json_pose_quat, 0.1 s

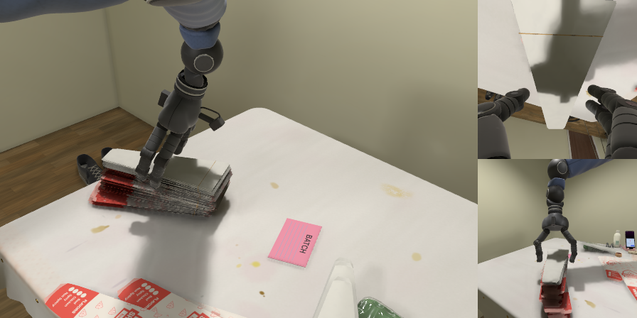R 684 -281 114, -19 30 -94, -90 -43 4, 106, tips 0 -63 177, 15 66 179, -15 66 178. Camera 142 -1059 731, 58 60 -55, 71 -70 0
{"arm": {"position": [0.684, -0.281, 0.114], "rotation": [0.076, -0.829, 0.530, 0.161], "gripper": 0.106, "thumb": [0.000, -0.063, 0.177], "index": [0.015, 0.066, 0.179], "middle": [-0.015, 0.066, 0.178]}}

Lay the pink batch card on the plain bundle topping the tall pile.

{"arm": {"position": [0.684, -0.281, 0.121], "gripper": 0.104, "thumb": [0.000, -0.064, 0.176], "index": [0.015, 0.063, 0.178], "middle": [-0.015, 0.063, 0.178]}}
